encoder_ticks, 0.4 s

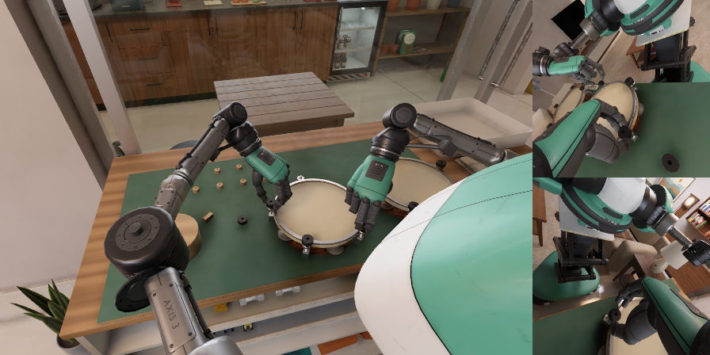R joints 107 43 -74 98 127 -95 -71, 476 -90 99, -2 0 -100, -68 73 1, 32, tips 15 23 124, 24 70 126, 7 70 125, -10 40 66, -22 39 60. L joints 113 28 -85 61 128 -100 -91, 600 101 79, -1 -2 -100, 64 77 -2, 16, tips 16 -33 124, 24 -66 126, 6 -62 125, -10 -41 57, -21 -41 52. Torso joints 112. Base. Camera 112 214 569, 75 -16 -64, -22 -98 -1
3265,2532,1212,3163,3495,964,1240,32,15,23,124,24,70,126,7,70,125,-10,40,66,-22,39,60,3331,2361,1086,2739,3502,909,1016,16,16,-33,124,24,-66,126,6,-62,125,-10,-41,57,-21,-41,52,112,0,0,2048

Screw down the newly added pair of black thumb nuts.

3265,2532,1210,3163,3492,966,1242,33,15,23,124,24,71,126,7,70,125,-10,40,66,-21,39,59,3341,2354,1069,2733,3503,901,999,1,17,-51,117,22,-52,122,6,-54,121,-10,-44,55,-21,-41,51,113,0,0,2048
